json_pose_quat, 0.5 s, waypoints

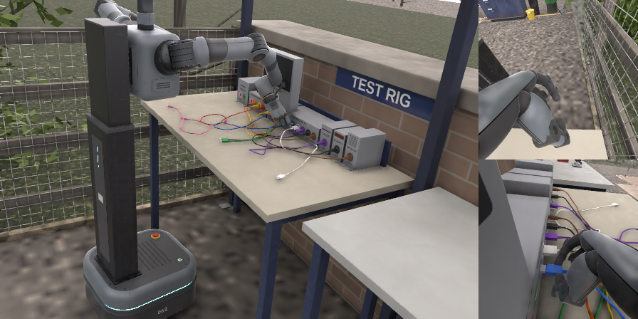R 640 -236 878, 46 -16 -87, -45 -89 -8, 2, tips 15 32 108, 25 57 111, 6 45 63, -14 43 57. L 280 440 988, 5 47 -88, 97 19 16, 18, tips 17 -22 108, 26 -70 109, 6 -44 75, -13 -40 67. Base. Camera -771 -1588 1568, 59 70 -41, 78 -62 7
{"right": {"position": [0.640, -0.236, 0.878], "rotation": [0.021, 0.940, -0.233, 0.250], "gripper": 0.002, "thumb": [0.015, 0.032, 0.108], "index": [0.025, 0.057, 0.111], "middle": [0.006, 0.045, 0.063], "ring": [-0.014, 0.043, 0.057]}, "left": {"position": [0.280, 0.440, 0.988], "rotation": [0.130, -0.602, -0.761, -0.206], "gripper": 0.018, "thumb": [0.017, -0.022, 0.108], "index": [0.026, -0.070, 0.109], "middle": [0.006, -0.044, 0.075], "ring": [-0.013, -0.040, 0.067]}, "base": [0.000, 0.000, 0.000]}

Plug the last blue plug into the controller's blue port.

{"right": {"position": [0.647, -0.239, 0.882], "rotation": [0.055, 0.928, -0.222, 0.293], "gripper": 0.000, "thumb": [0.022, 0.057, 0.093], "index": [0.023, 0.031, 0.089], "ring": [-0.013, 0.043, 0.056]}, "left": {"position": [0.280, 0.439, 0.989], "thumb": [0.018, -0.022, 0.108], "index": [0.027, -0.070, 0.109], "middle": [0.006, -0.043, 0.075], "ring": [-0.013, -0.040, 0.066]}, "base": [0.000, 0.000, 0.001]}
